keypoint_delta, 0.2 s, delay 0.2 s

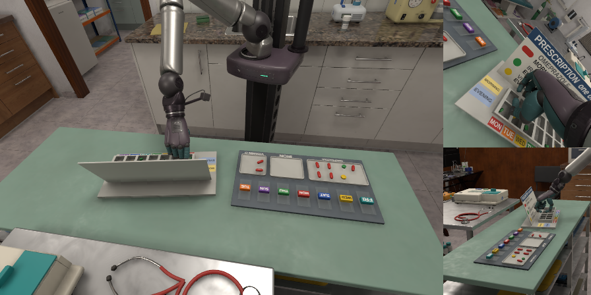R -140 548 529, 1 100 -2, 14 -3 -99, 7, tips 18 31 107, 18 63 108, 7 43 74, -10 40 66, -21 39 60. Base. Camera 1414, -3 69 72, 100 4 0

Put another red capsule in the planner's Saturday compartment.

R608499505499500495505500505t500500500i500499500m500500500r500500500l500500500 B500500500
